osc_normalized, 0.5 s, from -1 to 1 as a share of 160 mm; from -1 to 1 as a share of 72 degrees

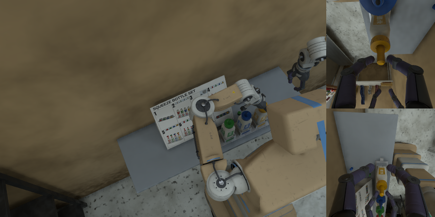R 333 -299 1061, 0 0 -100, -100 0 0, 26, tips 0 -21 146, 0 21 147. L 321 -147 1006, 0 -51 -86, 100 1 0, 26, tips 0 21 146, 0 -21 146. Base. Camera -113 416 2286, 45 -7 -89, -40 -91 -13

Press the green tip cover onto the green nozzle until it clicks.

[0.118, 0.219, -0.185, 0.033, 0.017, 0.049, 0.59, 0.000, 0.000, 0.000, 0.000, 0.000, 0.000, 0.002, 0.044, 0.145, 0.009, 0.005, 0.000, 0.59, 0.000, 0.000, 0.000, 0.000, 0.000, 0.000, 0.000, 0.000, 0.000]
